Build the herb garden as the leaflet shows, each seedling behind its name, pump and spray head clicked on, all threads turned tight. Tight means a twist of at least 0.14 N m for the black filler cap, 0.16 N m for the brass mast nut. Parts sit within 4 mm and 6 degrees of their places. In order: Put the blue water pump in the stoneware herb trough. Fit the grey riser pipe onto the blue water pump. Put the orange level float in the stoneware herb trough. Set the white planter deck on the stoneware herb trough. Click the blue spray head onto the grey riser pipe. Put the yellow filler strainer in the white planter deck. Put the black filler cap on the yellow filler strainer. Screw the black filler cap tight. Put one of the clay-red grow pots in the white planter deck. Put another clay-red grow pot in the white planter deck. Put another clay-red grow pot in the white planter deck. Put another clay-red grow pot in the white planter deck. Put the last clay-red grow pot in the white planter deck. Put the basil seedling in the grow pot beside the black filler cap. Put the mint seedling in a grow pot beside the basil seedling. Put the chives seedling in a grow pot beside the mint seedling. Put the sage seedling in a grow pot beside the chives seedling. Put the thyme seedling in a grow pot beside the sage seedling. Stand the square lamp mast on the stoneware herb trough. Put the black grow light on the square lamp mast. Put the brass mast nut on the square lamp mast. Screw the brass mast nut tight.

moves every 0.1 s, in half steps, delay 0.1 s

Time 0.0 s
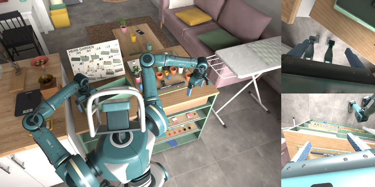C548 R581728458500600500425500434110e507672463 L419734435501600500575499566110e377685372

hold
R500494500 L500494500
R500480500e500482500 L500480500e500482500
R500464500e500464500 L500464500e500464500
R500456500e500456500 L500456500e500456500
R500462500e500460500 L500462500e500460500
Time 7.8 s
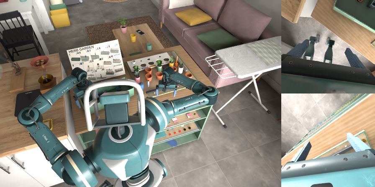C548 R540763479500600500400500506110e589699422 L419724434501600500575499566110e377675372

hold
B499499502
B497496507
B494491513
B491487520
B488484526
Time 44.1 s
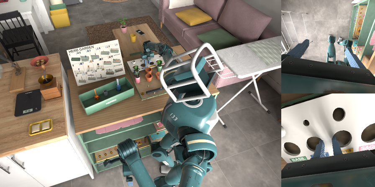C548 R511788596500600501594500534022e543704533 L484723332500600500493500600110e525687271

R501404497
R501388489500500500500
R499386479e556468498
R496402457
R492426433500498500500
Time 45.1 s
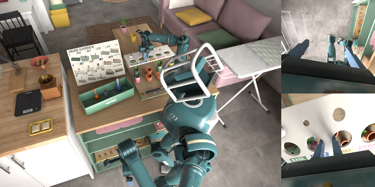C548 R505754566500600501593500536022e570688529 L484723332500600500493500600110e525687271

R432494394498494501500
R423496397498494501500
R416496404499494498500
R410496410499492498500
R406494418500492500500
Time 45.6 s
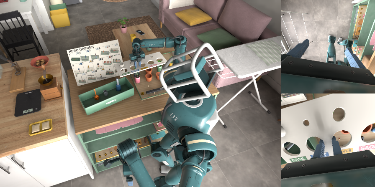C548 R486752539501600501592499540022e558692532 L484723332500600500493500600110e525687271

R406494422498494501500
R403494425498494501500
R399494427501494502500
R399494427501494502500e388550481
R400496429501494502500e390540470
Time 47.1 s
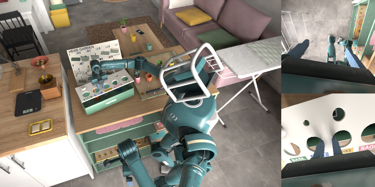C548 R425757490500600500587500550022e496715511 L484723332500600500493500600110e525687271

hold
hold
hold
R503498501502500499500
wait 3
R501510497503500501500
R501524496504500501500
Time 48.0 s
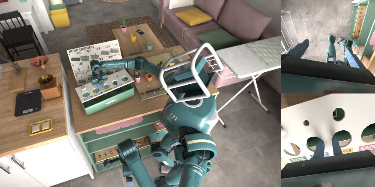C548 R425757490500600500587500550022e497715511 L484723332500600501493500600110e525687271

R501528497
R499526498
R500522500
R500522500
R501522502
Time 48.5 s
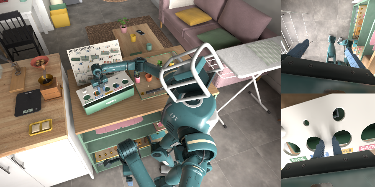C548 R425765489500600501587500550022e497718511 L484723332500600501493500600110e525687271

R500524500
R500524500
R500522500
R500520500
R500518500
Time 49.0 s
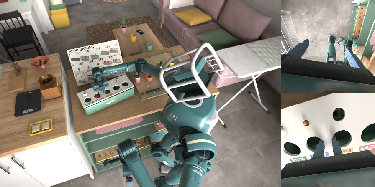C548 R425771489500600501587500550022e498720510 L484723332500600500493500600110e525687271

R500512500
hold
R501502502
hold
hold
R500498500
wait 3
R500500500500500500511
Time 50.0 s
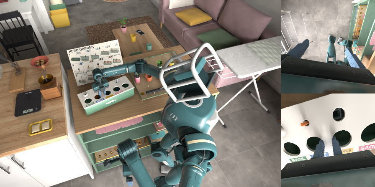C548 R425774489499600501587500550022e498721510 L484723332500600501493500600110e525687271

hold
hold
hold
R500494500
R501480502
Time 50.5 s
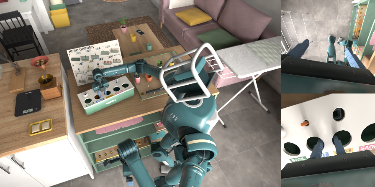C548 R425773489499600501587500550033e498721510 L484723332500600501493499600110e525687271

R505460502
R515438507
R535434516500500500510
R562452527
R587478538500498500500
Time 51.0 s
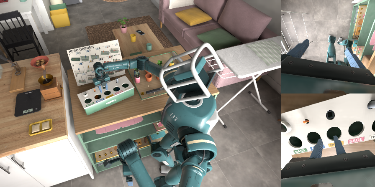C548 R432760493499600501587500550033e504716517 L484723331500600501493499600110e525687271

R603496549
R613506552499498498500
R617510551
R617510551499498498500
R617510553
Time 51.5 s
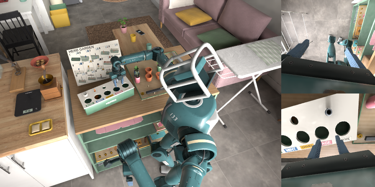C548 R461761507499600501586500551043e534706531 L484723332500600501493499600110e525687271

R617510553499498498500
R615508552
R615508552499498498500e609430484
R615508552
R615508552498498501500
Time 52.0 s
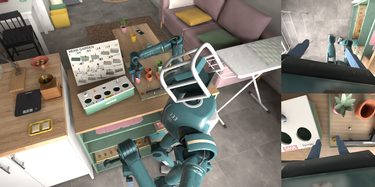C548 R492763522499600501585500553043e564686530 L484723332500600501493499600110e525687271

R615510554
R615510552499498498500e584462455
R613512552499498498500e577474455
R613516552e569480453
R613520552500498500500e561488456
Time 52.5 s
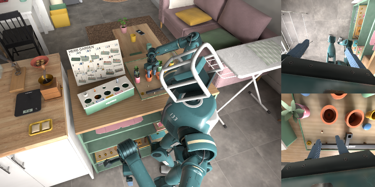C548 R524767537499600500584500554043e587676518 L484723332500600501493499600110e525687271

R612524550e553494459
R610530551500498500500e545504466
R603538547e538514474
R588548540e524524490
R565552531e509522501
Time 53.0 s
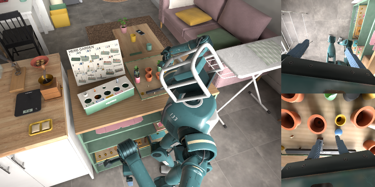C548 R552776550499600500583501555043e599678510 L484723332500600501493499600110e525687271

R536546517e489508512
R515534507e479498518
R505516502
hold
hold
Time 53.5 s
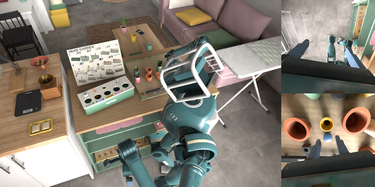C548 R557784552500600500583500555043e597679512 L484723332500600501493499600110e525687271

hold
R499510498
R497522499500498500500
R497530499
R497528499
R500516500
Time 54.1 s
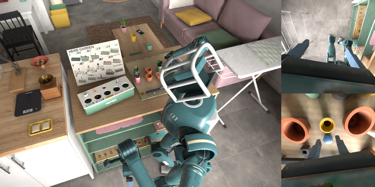C548 R556789552500600500583500556043e595681514 L484723332500600501493499600110e525687271

hold
hold
R500500500500500500460
R500500500500500500460
R500500500500500500460
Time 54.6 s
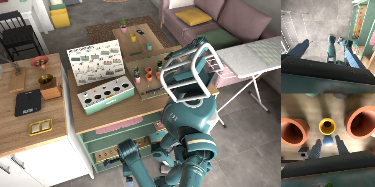C548 R556790552500600500583500556034e595681515 L484723332500600501493499600110e525687271

R500500500500500500466
hold
hold
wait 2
R500482500
R500460500
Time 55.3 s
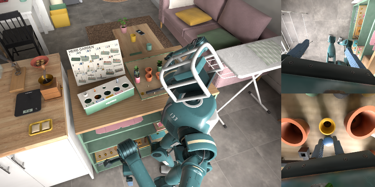C548 R556788552500600500583500556029e595681514 L484723332500600500493500600110e525687271

R499438498e515474476
R497428497e518470471
R486440490e506474481
R468462479e494478494
R438476466e480482509
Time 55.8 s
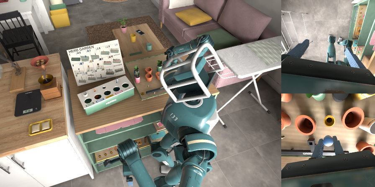C548 R553773550500600500583500556029e598673509 L484723332500600500493500600110e525687271

R413478456e467484520
R397476451e457488527
R388476450499500498500e449496536
R382480451e441506543
R381484456e436516547
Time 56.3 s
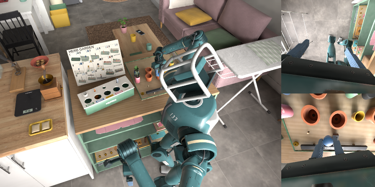C548 R525767537501600500583499556029e585671517 L484723332500600500493500600110e525687271

R380484458e428526548
R380482463e423538547
R377480468e419550547
R376476472e413558542
R377472479e409568535
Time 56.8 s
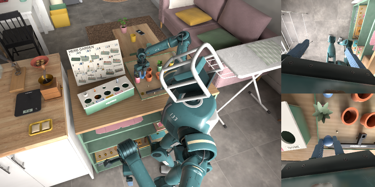C548 R493762527501600500583500556029e564682529 L484723332500600500493500600110e525687271

R377468481
R378466484
R380466490
R388472494
R403482495e395566479
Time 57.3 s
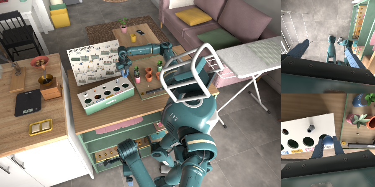C548 R460753522501600499583500556029e535706531 L484723332500600500493500600110e525687271

R434500499
R463512502
R484514501
hold
hold
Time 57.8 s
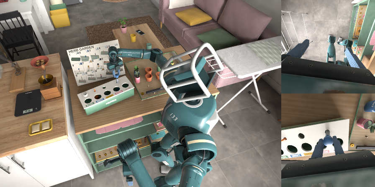C548 R450754522500600500583500556029e524712528 L484723332500600501493500600110e525687271

hold
R500514500501500502500
R498528501501500504500
R501532502
R501528502
R500526500
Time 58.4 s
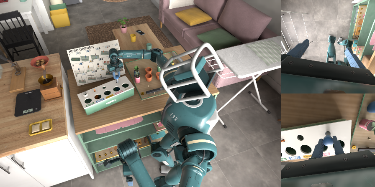C548 R450759522499600501583501556029e526712529 L484723332500600501493499600110e525687271

R500528500
R501526502
hold
R500508500
R500500500
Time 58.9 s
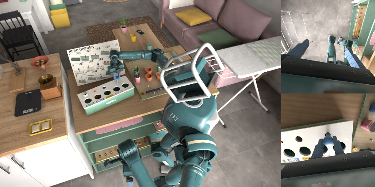C548 R450761522498600501583501556029e526712529 L484723331500600501493499600110e525687271

hold
hold
hold
R500500500500500500511
hold
